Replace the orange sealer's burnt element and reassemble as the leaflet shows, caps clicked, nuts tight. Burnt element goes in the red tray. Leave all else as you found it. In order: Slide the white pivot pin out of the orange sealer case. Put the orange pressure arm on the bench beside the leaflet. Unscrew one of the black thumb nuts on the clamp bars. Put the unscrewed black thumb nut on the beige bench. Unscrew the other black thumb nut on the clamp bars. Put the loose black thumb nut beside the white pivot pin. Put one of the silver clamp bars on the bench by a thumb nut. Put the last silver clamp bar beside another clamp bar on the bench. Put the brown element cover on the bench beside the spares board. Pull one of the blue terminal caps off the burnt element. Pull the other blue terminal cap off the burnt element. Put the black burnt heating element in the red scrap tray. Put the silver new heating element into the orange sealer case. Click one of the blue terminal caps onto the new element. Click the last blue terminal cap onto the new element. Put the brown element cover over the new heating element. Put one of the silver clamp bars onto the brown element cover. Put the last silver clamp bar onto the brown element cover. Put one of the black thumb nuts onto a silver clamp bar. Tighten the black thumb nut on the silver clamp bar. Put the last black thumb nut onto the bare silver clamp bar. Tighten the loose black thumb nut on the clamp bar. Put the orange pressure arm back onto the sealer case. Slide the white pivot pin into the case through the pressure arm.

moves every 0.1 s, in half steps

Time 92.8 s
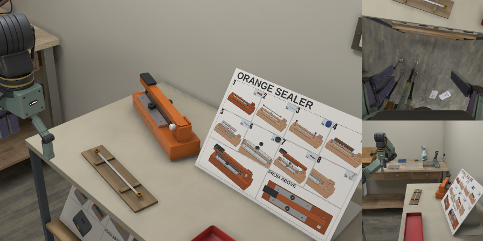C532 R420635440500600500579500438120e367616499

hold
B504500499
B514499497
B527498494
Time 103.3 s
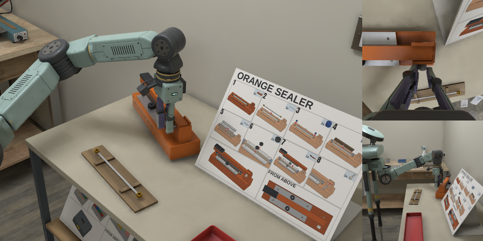C532 R491668516500600500540500409017e412635549

hold
hold
hold
R500500500500500500495
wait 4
R489500495
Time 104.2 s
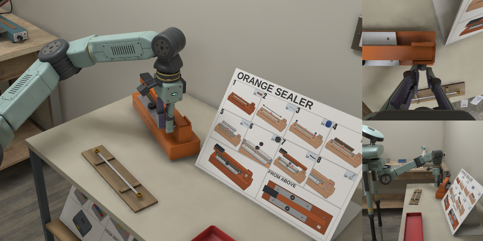C532 R491668516500600500540500409016e412635549

R479500490
R475500488
R475500488
R475500488
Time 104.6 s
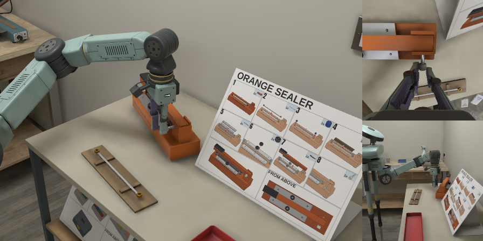C532 R486668514501600501541500409016e408635550

R475500488
R475500488
R475502488
R474512484498494502500
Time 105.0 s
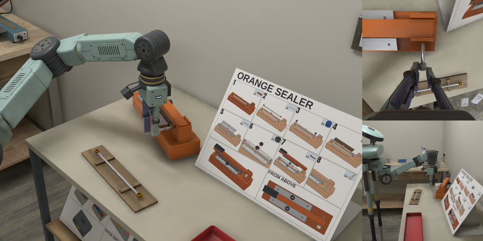C532 R480668511501600500540500409016e405635552

R474526480500484500500
R471540473500478500500
R467552467500476500500
R471556475500480500500
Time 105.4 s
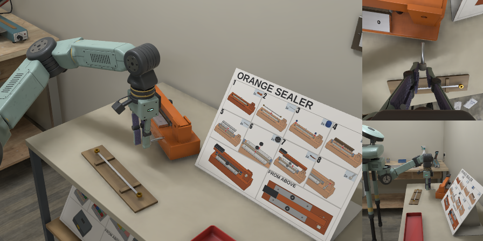C532 R474677505501600501553500415016e401637554

R480556482498486500500
R489546489498492500500
R496536496
R500524500
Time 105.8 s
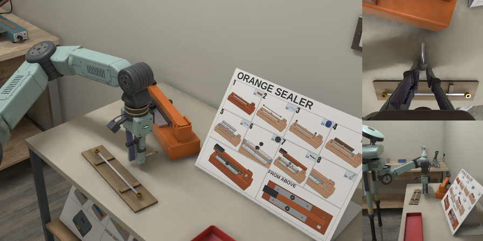C532 R471687503501600501559500420016e400641556

R500518500
R500510500
R500504500500500500513
R500502500
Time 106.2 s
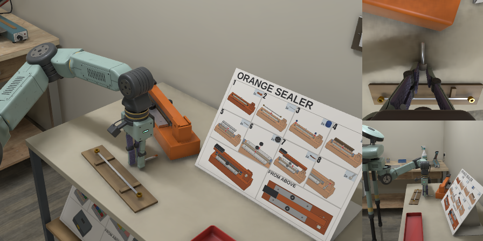C532 R471690503501600500559500420017e400642557

hold
hold
hold
hold
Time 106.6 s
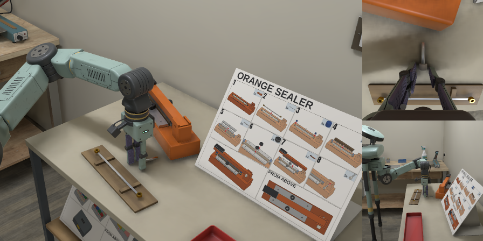C532 R471690503501600500559500420029e400642557

R500480500
R500458502500498500500
R501436506500494500500
R505424514500490500515
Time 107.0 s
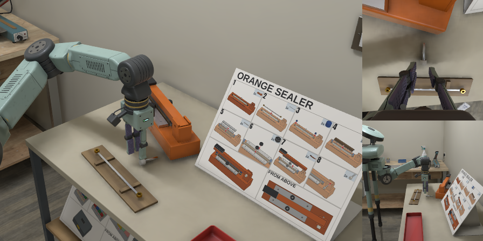C532 R471679504501600500562500421029e399638555

R509428529500480500500
R512440541500470500500
R514454547500464500500
R514470545500464502500e487474491
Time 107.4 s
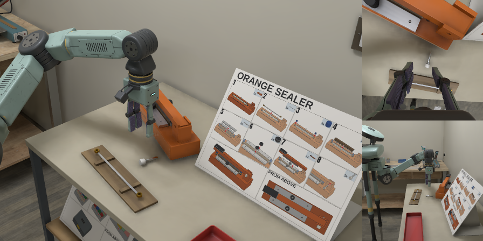C532 R474667512501600500578500438044e397631553

R514480545500466500500
R514482547500466500500
R514484547500466500500
R514486547502464500500
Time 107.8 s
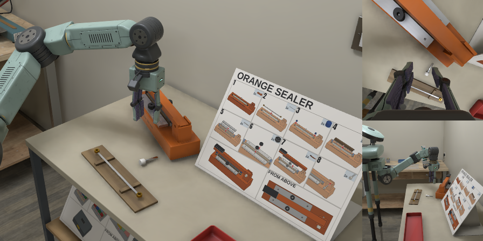C532 R477663523500600500592500460044e395628552

R514484547502464500500
R514484547500466500500
R514484545500466500500
R514486545502466500500
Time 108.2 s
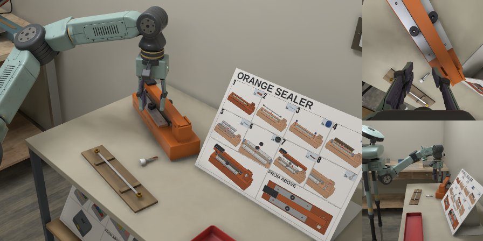C532 R480660533500600500599500486044e395625551

R514486545502466500500
R514484545500466498500
R513484547500464498500
R513486547500464500500
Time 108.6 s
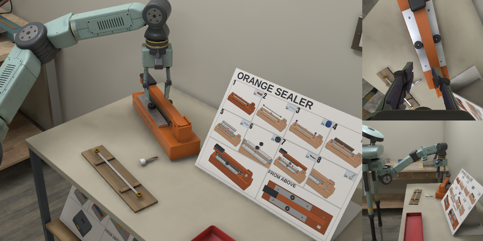C532 R483656543500600500599500513044e397624549

R514488545502466500500
R514492543502468500500
R512504539500472500500
R511518531500476500500
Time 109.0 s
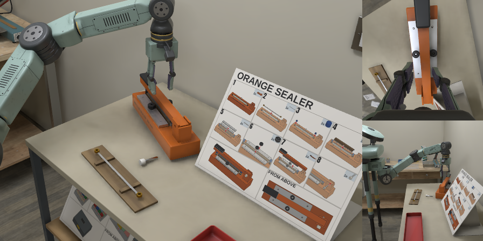C532 R486656552500600500593500536044e400623548

R506526520502486500500
R503524508502494500500
R500516502
hold
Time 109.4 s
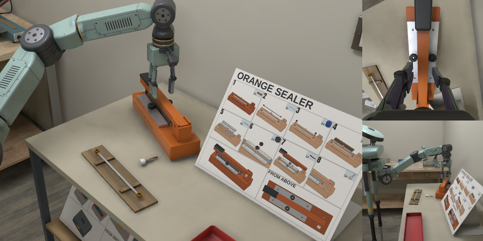C532 R486660554500600500591500540044e400625549

hold
hold
hold
R500512500
R502526502
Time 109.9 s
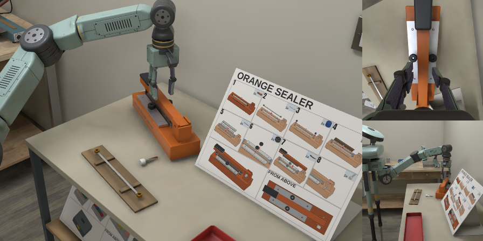C532 R486662554500600501592500540044e400625549

R502532502498500500500
R500530500
R500524500
R500518500
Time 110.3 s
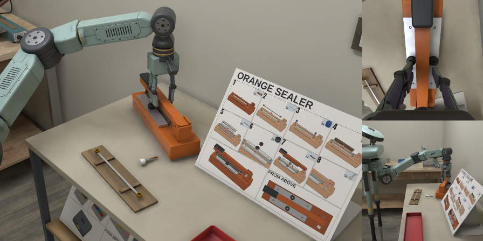C532 R487668554500600500592500540044e399628551

R500512500
R500506500
hold
hold
R500500500500500500476
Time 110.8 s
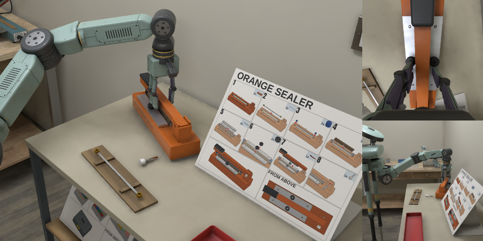C532 R487669554500600500592500540044e399629551

hold
hold
hold
hold
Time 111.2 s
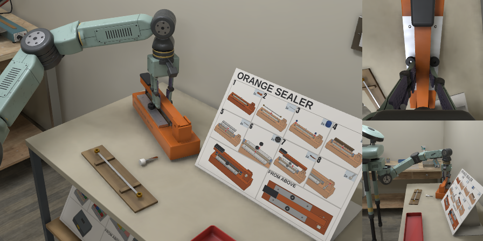C532 R487669554500600500592500540028e399629551

hold
hold
hold
R500498500500500500490
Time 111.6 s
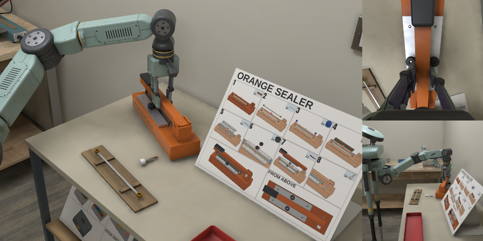C532 R487669554500600500592500540027e399629551

R500492500
R500484500
R500474500
R500468500
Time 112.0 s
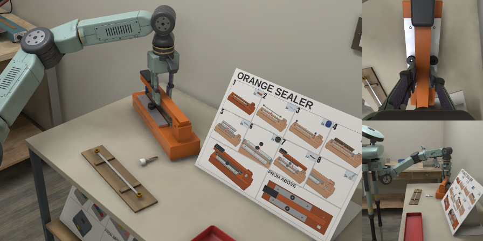C532 R487666554500600499592500540027e399628551

R500466498
R500466498
R500472500
R498480500
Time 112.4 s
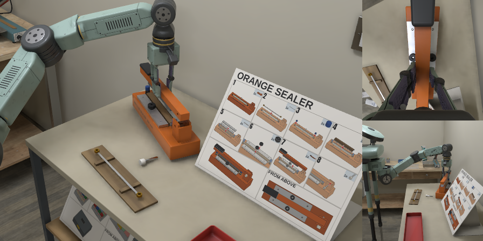C532 R487659554500600499592500540027e401625549

hold
R500496500
hold
hold
R505480489502498500500
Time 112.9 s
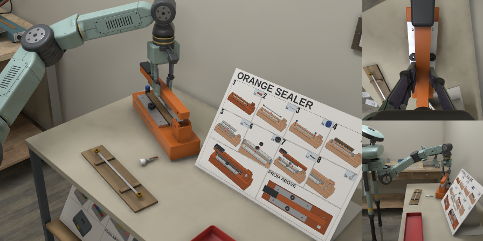C532 R487659554500600499592500540027e401625548

R511466473502496500500
R525470443500494500500
R539482420500490500500
R544490409502488500500
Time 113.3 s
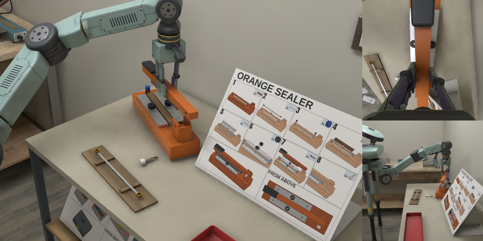C532 R491654545500600500590500544027e407622544

R545492403500488500500e549502471
R543494407500488500500e553506469
R545496405500488498500
R545494403500488498500
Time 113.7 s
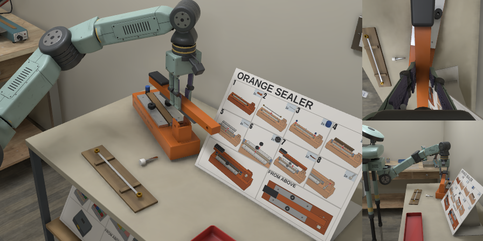C532 R502653522500600500584500554027e418622536

R545494403500488500500
R545498405500488500500
R545502405500488500500
R543508407500488498500
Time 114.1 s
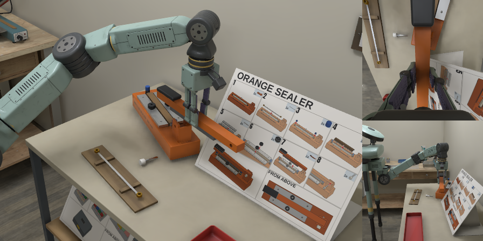C532 R512652501500600500579500562027e431621524

R543516407500488498500
R544528409500488500500
R540538416500490500500
R535554424500490498500
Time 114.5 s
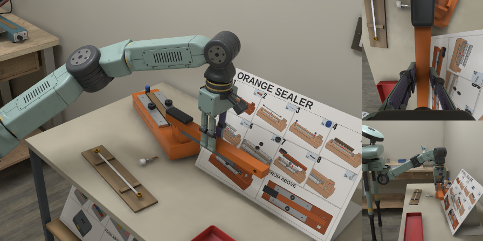C532 R522659481500600500573500569027e441625510

R530570437500492498500
R522580454500494500500
R513578473
R507568485
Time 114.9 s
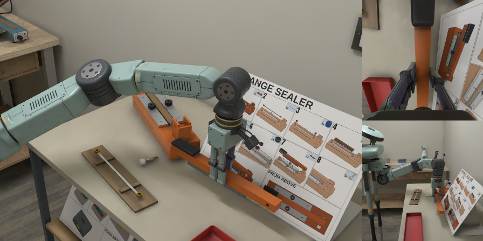C532 R527676470500600500569500572027e447632507

R504550496
R500536500
R498522500500498500500
R498512500
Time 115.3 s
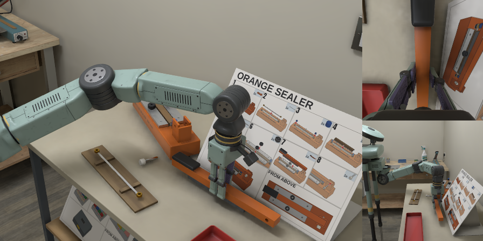C532 R528685470500600500569500573027e447636509

R500506500500500500514
hold
hold
hold
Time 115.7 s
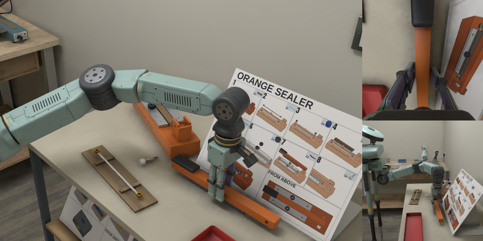C532 R528685470500600500569500573041e447636510

hold
hold
R500480500
R500456500
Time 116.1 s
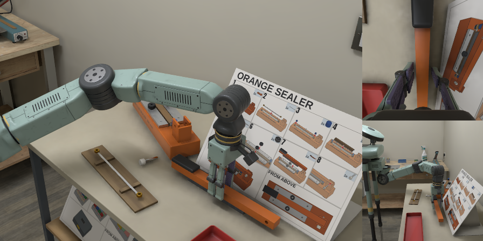C532 R528682470500600500569500573042e447636509

R496436504500502500500
R490428517500506500500
R478426538500512500500
R465432560500518500492
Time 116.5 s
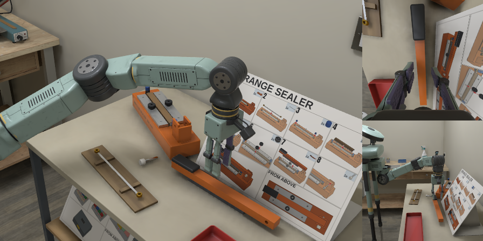C532 R524667476501600500574500568041e444629509

R459450574500522500500
R454464585500526500500
R448478589500528502500
R446486591500528502500
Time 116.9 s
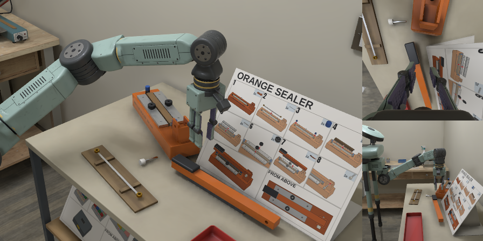C532 R513660494501600500586499552034e434625523

R448492591500528502500e440492562
R448496591500528502500
R448500591500528502500
R449502593500528502500
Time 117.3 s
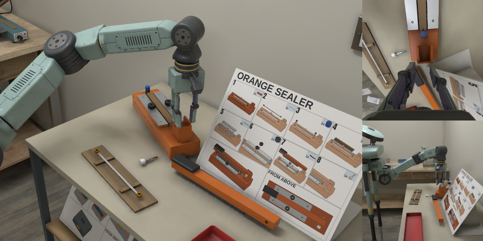C532 R502659514501600500595500532034e420624537

R449500593500528500500
R447500593500528500500
R447500593500528502500
R448502591500528502500
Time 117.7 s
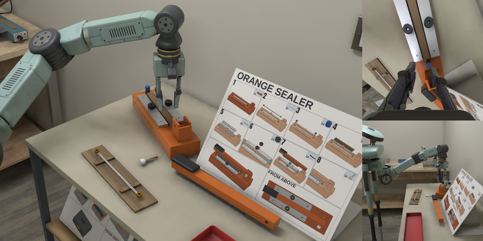C532 R491659532501600500599499514034e407627547

R450502587502528500500
R450506587502526500500
R457518574500522502500
R467530557500518502500
